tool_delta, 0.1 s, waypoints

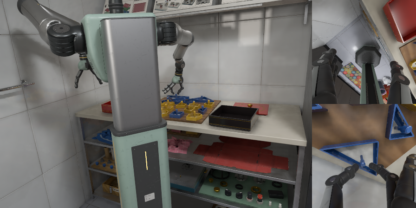R 132 425 1818, -17 97 16, -95 -12 -27, 24, tips 0 -22 145, 23 101 131, 0 20 147, -23 101 131. L -437 233 1405, 0 100 0, 92 0 39, 126, tips 0 76 145, 23 -74 147, 0 -74 147, -23 -74 147. Base. Camera 495, -2 27 96, 100 7 0

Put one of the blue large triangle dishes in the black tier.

R501498510500500500493t500502500i500502498m500497500r500502498 L500500500500500500500 B500500500
